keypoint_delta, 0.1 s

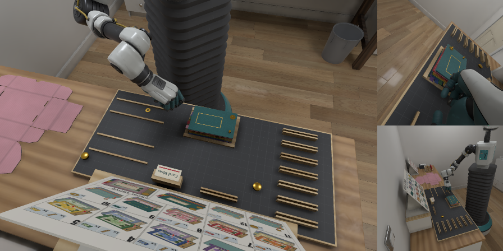R -86 651 497, 1 100 0, 96 -1 -27, 14, tips 17 26 106, 17 67 108, 6 43 74, -10 40 66, -21 39 60. Base. Camera 725, -2 85 53, 100 3 0

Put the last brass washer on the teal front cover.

R448521512497501501505501499t500500500i500500500m500500500r500500500l500499499 B500500500
